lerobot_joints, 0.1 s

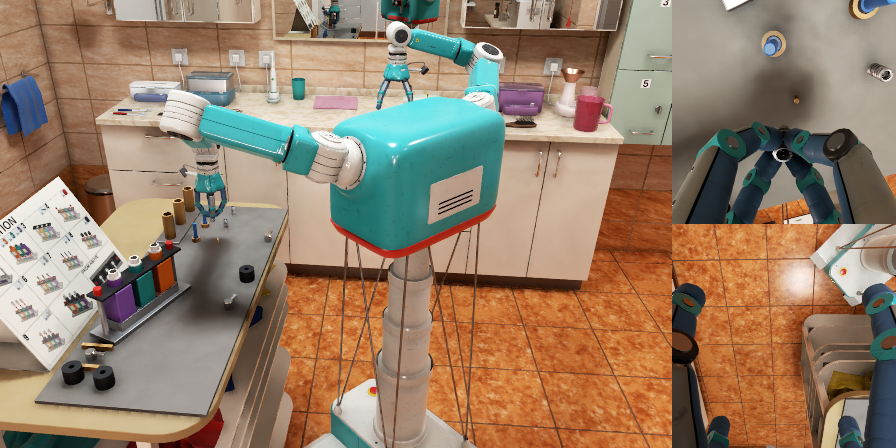R joints 86 77 -54 112 -69 105 149, 391 -300 319, 0 0 -100, 0 100 0, 126, tips 0 -73 123, 72 0 123, 0 72 123, -72 0 123. L joints 102 75 -119 107 -77 59 19, 435 366 111, 0 1 -100, 92 -38 0, 7, tips 0 10 123, 10 0 123, 0 -11 122, -10 0 123. Torso joints 494. Base. Camera -944 1055 868, 68 -56 -47, -64 -77 0
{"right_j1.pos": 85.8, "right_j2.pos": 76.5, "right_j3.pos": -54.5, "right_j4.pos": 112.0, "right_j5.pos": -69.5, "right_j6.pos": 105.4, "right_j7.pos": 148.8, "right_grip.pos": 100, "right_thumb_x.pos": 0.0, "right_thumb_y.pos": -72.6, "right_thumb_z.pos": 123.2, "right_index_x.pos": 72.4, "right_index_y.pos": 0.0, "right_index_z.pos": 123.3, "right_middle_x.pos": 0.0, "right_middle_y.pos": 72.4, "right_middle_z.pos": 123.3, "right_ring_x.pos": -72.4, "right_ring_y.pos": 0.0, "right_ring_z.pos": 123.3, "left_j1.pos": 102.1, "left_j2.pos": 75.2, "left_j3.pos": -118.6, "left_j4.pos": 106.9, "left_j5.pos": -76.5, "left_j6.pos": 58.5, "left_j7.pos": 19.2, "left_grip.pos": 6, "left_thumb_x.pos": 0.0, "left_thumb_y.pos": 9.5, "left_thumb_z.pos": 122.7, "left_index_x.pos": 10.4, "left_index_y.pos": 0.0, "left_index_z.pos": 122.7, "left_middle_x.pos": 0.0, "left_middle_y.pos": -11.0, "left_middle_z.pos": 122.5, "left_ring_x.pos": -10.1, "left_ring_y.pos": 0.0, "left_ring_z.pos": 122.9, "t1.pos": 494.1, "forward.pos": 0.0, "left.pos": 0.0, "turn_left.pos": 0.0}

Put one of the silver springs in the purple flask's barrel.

{"right_j1.pos": 85.8, "right_j2.pos": 76.5, "right_j3.pos": -54.5, "right_j4.pos": 112.0, "right_j5.pos": -69.4, "right_j6.pos": 105.4, "right_j7.pos": 148.9, "right_grip.pos": 100, "right_thumb_x.pos": 0.0, "right_thumb_y.pos": -72.5, "right_thumb_z.pos": 123.2, "right_index_x.pos": 72.3, "right_index_y.pos": 0.0, "right_index_z.pos": 123.3, "right_middle_x.pos": 0.0, "right_middle_y.pos": 72.3, "right_middle_z.pos": 123.3, "right_ring_x.pos": -72.3, "right_ring_y.pos": 0.0, "right_ring_z.pos": 123.3, "left_j1.pos": 106.5, "left_j2.pos": 85.8, "left_j3.pos": -118.7, "left_j4.pos": 111.7, "left_j5.pos": -77.4, "left_j6.pos": 63.4, "left_j7.pos": 15.6, "left_grip.pos": 0, "left_thumb_x.pos": 0.0, "left_thumb_y.pos": -5.0, "left_thumb_z.pos": 114.0, "left_index_x.pos": -11.1, "left_index_y.pos": 0.0, "left_index_z.pos": 109.1, "left_middle_x.pos": 0.0, "left_middle_y.pos": 10.4, "left_middle_z.pos": 109.0, "left_ring_x.pos": 12.4, "left_ring_y.pos": 0.0, "left_ring_z.pos": 108.4, "t1.pos": 494.0, "forward.pos": 0.0, "left.pos": 0.0, "turn_left.pos": 0.0}
